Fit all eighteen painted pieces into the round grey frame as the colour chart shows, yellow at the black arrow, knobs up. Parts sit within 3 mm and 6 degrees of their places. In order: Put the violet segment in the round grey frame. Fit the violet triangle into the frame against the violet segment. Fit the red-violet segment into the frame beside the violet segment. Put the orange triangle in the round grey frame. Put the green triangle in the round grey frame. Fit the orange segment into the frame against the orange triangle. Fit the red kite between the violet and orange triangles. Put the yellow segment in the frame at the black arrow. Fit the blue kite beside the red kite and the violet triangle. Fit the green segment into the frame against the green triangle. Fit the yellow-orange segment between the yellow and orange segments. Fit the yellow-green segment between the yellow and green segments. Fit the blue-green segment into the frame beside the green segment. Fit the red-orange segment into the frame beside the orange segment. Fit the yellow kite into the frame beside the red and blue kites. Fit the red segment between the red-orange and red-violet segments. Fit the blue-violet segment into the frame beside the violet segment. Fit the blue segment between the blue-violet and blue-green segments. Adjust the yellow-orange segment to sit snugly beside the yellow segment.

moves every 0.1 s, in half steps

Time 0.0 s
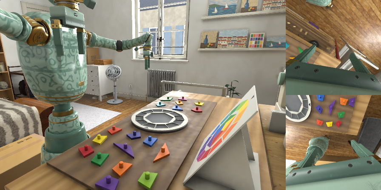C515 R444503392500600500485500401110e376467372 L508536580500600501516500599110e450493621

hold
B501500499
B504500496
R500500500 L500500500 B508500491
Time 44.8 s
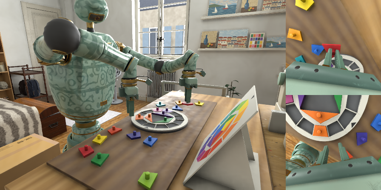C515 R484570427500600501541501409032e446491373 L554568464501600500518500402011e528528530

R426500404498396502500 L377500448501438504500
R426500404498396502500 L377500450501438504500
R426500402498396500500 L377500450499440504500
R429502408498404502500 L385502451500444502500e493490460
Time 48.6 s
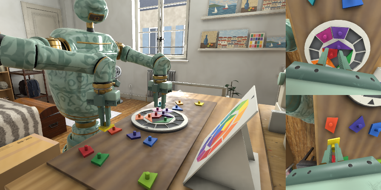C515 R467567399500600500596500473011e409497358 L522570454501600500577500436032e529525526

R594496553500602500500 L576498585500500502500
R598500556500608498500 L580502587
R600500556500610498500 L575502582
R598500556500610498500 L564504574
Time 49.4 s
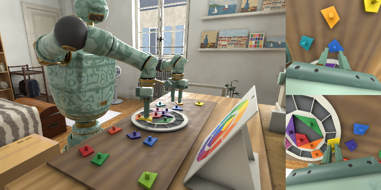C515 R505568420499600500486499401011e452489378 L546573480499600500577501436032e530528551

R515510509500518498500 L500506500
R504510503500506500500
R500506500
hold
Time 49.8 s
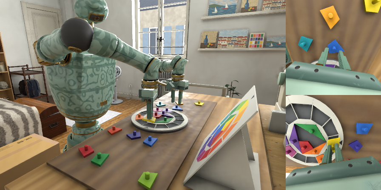C515 R507570421500600500477499403011e454489379 L546574480499600500577501436032e529528551

R498500500
hold
hold
hold
R498510502 L500510500
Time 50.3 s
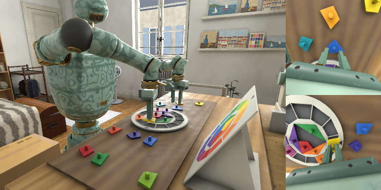C515 R507571421500600500477500403011e454490379 L546574480499600500577500436032e529528551

R499522504502500498500 L502520500
R500524502 L502524498
R500518500 L502520498e492520497
R498514502 L500516500
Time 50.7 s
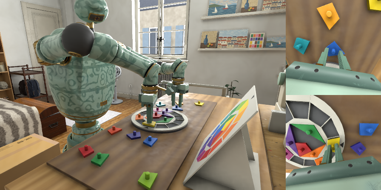C515 R507575422500600501477501403011e454493379 L547579480499600500577501436032e528532550

R500512502 L500510500
R500510500
R498508500
hold
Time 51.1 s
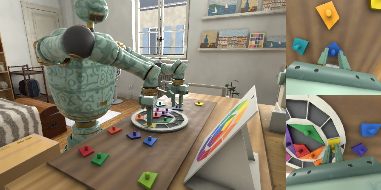C515 R507577422500600501477501403011e455494379 L547580480499600500577501436032e528533550

R498500502
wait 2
R500500502500498500521 L500500502500500500468
hold
R500500502500500500500
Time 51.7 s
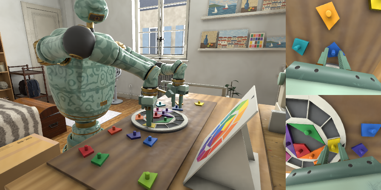C515 R507578422500600500478500402032e455494379 L547580480499600500577501436032e528533550

L498498500
R498498500
hold
hold
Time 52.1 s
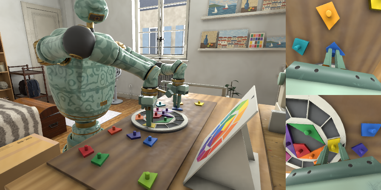C515 R507578422500600500478500403032e455494379 L547580480499600500577501436011e528533550

hold
R500494500 L500492500
R500488500 L500480500
R498478500500498500500 L498466500500498500500
R495470495500496500500 L494454497500496500500
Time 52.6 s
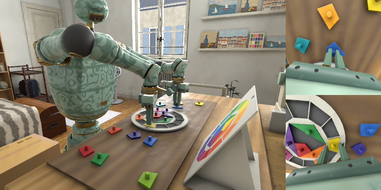C515 R507575422500600500478500402032e454493379 L547576480499600500577500436011e529530550

R483468479500484500500 L489452482500488500500
R465474455500464500500 L477460459500476500500
R446482426500442500500 L463474435500462500500
R430492402500422500500e404512436 L452486412500448500500
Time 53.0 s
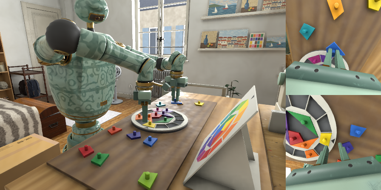C515 R500570412501600500504500400032e444491371 L542568472500600500587500451011e531524543

R418498388500412502500 L446496401500440502500
R415500383498408502500 L443498397500438502500
R413500383498406502500 L446500403500440500500e484488406
R413500383498406502500 L452502414500446500500
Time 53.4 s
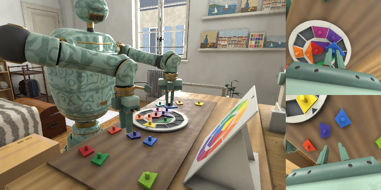C515 R483569388500600500565500424032e418497360 L531568451499600501600501493011e529520523

R420502390498412502500 L464506437498460500500
R430506404500422502500 L480508462498478500500
R447508430500442502500 L491508484498490500500
R469512458498466502500 L497508495
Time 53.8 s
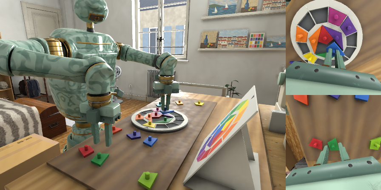C515 R468571368500600501596500471032e397501358 L525570441500600500599500514011e526519514

R485512481498484500500 L500506500
R495512495
hold
R500502500
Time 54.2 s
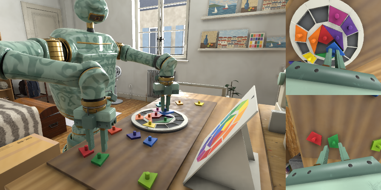C515 R466573366500600500598500478032e395502358 L525570441499600500599501514011e526520514

hold
hold
hold
R500510502 L498510502
R502520502 L497522504
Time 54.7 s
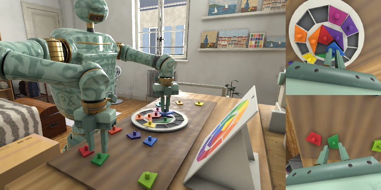C515 R466575366500600500597500478032e396502358 L525572441499600500599501514011e526520514

R502524502 L497524504
R502522500 L500520502500500498500
R500516502 L500516500
R500510502 L498512500
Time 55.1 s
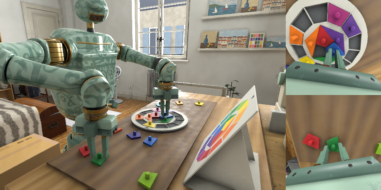C515 R467579366500600500597500478032e397504358 L525576441500600500599500514011e525523514

R500504500 L500510500
L500508500
hold
hold
hold
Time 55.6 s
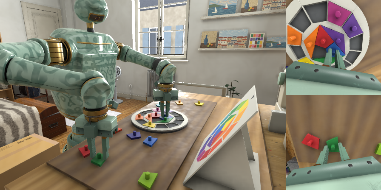C515 R467579366500600500597500478032e397504358 L525578441500600500599500514011e525524514

R500498502500500500468 L500498502500500500521
hold
hold
R498500500
R498494500 L500496500
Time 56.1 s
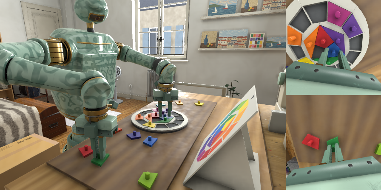C515 R467579366500600500597500478011e397504358 L525578441500600500599500514032e525524514

R500480500 L500488500
R502466502e500482500 L500478502
R503454505500502500500 L501470506
R519452520500508500500 L510468526500502500500
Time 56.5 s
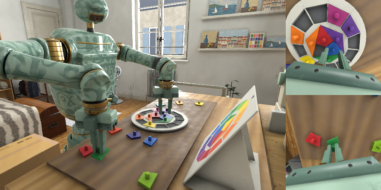C515 R467573366501600500597499477011e397501358 L526574442500600500599500514032e526522515

R542460538500514502500 L523474553500504500500
R570474561500522502500 L540484582500506500500
R593488581500530500500 L552494609500510502500e522506605
R602498591500536498500 L557500624500510502500e514512618
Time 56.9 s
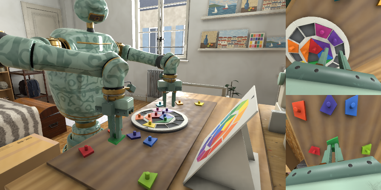C515 R481567378499600500592501462011e413498359 L534570458500600500600500509032e531520531

R605500596500536498500 L559500628500510500500e505508621
R607500596500536498500 L560500630502510500500
R609498596500538498500 L560500630502510500500
R609498596500538498500 L556504622502510500500
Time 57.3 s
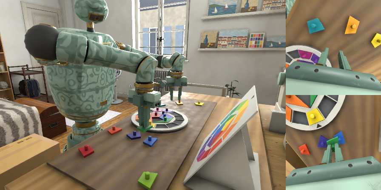C515 R504567398499600500578501438011e440495369 L547570485500600499600500502032e531521556

R609500596500536498500 L550506608502510500500
R602502589500534498500 L538510582
R590504579500532498500 L522512549500504500500
R565508558501524496500 L509512520
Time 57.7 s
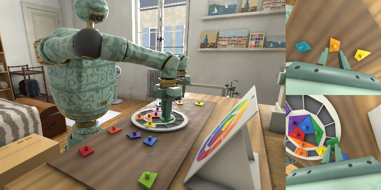C515 R526568417498600500560501420011e462496387 L555572502500600499600500496032e527521570

R537512533501512496500 L501510506
R516512513500504498500
R506510503
L500500500
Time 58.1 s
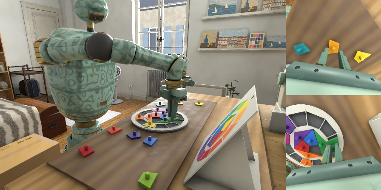C515 R531570422500600500555500417011e467498393 L555574503500600500600500496032e527522571

hold
R498500498
hold
hold
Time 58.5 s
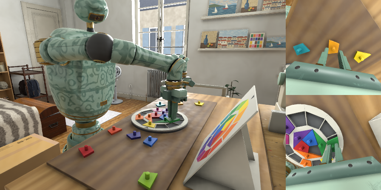C515 R531571422500600500556500417011e466498393 L556574503500600500600500496032e527522571

hold
R500510500500502500500 L498510498
R500520502e503504505 L498520498
R500522502 L498526498
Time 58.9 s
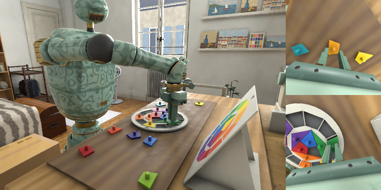C515 R531573422500600500555500416011e467499393 L556577503500600500600500496032e527523570

R500518502 L498524500
R498514500 L498518500
R498512500 L500510500
R498510500 L500504500
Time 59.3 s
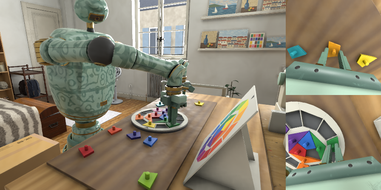C515 R531577422500600500555500416011e467501394 L555580503500600500600500496032e526526570

R500508500
R500504500
hold
hold
L498504500
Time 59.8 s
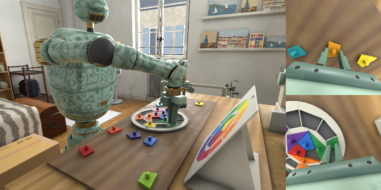C515 R531577422500600500555500416011e467502394 L555580503500600500600500496032e526526570

L498506498
L500504498
L500506498
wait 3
R500500500500500500521 L500506498500500500468
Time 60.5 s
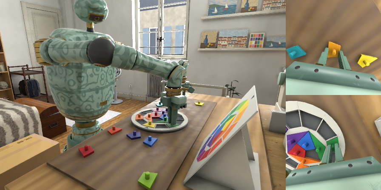C515 R531577422500600500555500416011e467502394 L555581503500600500600500496032e526526569

hold
hold
hold
R500496500 L498498500
R500488500 L498484500
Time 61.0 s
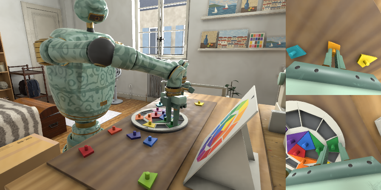C515 R531577422500600500555500416032e467502394 L555581502500600500600500496011e526526569

R498476500 L498464498
R497468495500498498500 L495444495
R490468476500488500500 L485442483500496500500
R481474448500474500500 L467454460502492502500
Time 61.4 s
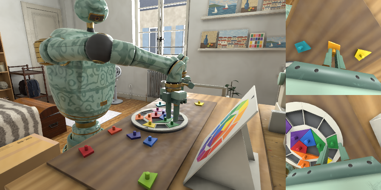C515 R530572420500600500558500418032e466499391 L554571501500600499600500497011e528521569

R470482416500458500500 L447470434502488502500
R459494387500444500500 L430486413500484500500e518498434
R453500374500436500500 L422496401500482500500
R452500370500432502500 L417498396500482502500
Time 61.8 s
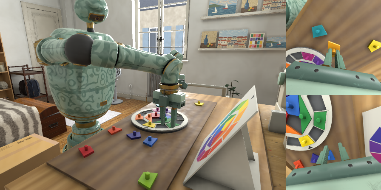C515 R523570398501600500584500446032e453500378 L540567483500600500600500508011e532519555

R452500370500432502500e436514450 L417498396500482502500
R452498370500432500500e441512457 L416498398500482502500
R452498368500432500500e443516466 L416498398498482500500
R452500368498432500500e452518473 L418498398498482500500
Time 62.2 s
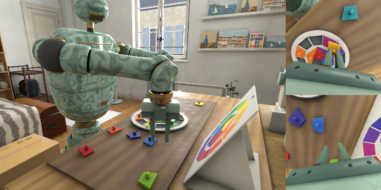C515 R513569369500600501600500494032e440504368 L523567461500600501598500522011e532517533

R454502378498436500500e465516480 L418500398498482500500
R460504393498444502500 L419500396498482500500
R471508420498458500500 L424500401498482502500
R482512454498474500500 L434502415498484502500e455500411
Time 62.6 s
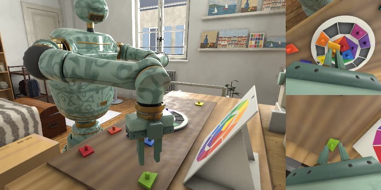C515 R504571346500600500594500534032e434507365 L505567439500600501594500535011e525515509

R493512483500488500500 L450504438498490500500e462506437
R499508496 L470508464498494500500
R502506500 L489510484
R502502502498500500500 L497508495
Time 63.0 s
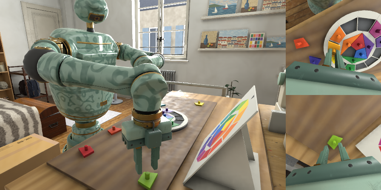C515 R503573344500600501592500539032e435509366 L498569430500600500592500540011e519516500

L500504500
hold
hold
L500500502
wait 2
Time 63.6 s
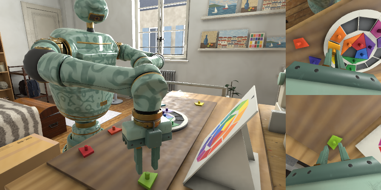C515 R503573344500600500592500539032e434509365 L498570430499600500592501540011e519516500

hold
R500508502 L500512498
R501518504 L500524498
R501524506 L500526498
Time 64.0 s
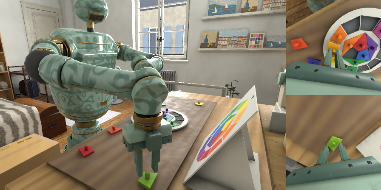C515 R504576344500600500592500539032e435510366 L498573430499600500592500540011e519518500

R501522504 L500520500
R500516502 L500516500
R500508500 L500512500
L500508500
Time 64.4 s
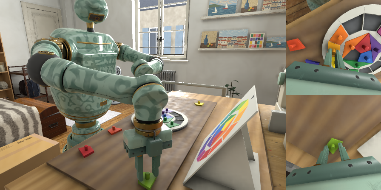C515 R504579345500600500592500539032e435512366 L498577429499600500592500540011e518521500

L498506502
L498504502
hold
hold
R498500502500500500468 L500502502500500500521
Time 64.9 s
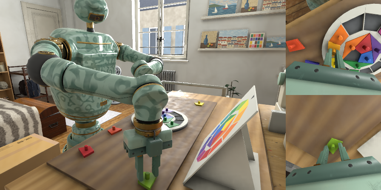C515 R504579344500600500592500539032e435512366 L498577429500600500592500540011e518521500

hold
hold
R500498500
R500492500 L500494500
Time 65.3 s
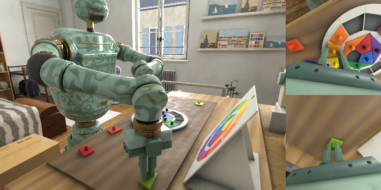C515 R504579345500600500592500539011e435512366 L498577430500600500592500540032e518521500

R500480500 L500488500
R500464502 L500478502
R501450506500502500500 L501470508
R504450525500510500500 L510470526
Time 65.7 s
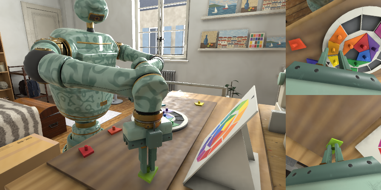C515 R504572345500600500592500539011e434509365 L498573430500600500592500540032e519519500

R511460551500522500500 L521476554
R516474580500536500500e502474500 L533484589
R522486605500546500500e513474504 L544492617e549500612
R526494620502552500500 L550498633e544506630
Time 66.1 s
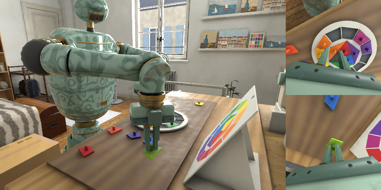C515 R507566360501600499599500515011e435503365 L505570447500600499592500540032e528517517

R526500627502554500500 L553502639e534504640
R524500626502556500500 L552500641e519500646
R524498626502556500500 L550500641e505498647
R526498628500556500500 L548502632e490498638
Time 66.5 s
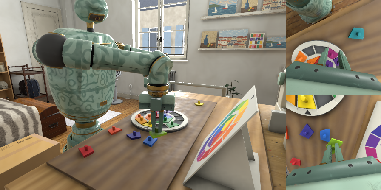C515 R513566387500600500597500474011e443499370 L517570476500600499592501540032e533517548

R526500627500556500500 L545506615e479500620
R524500616500552498500 L534510585
R518504603502546498500 L519514552
R513508575502534500500 L508514522
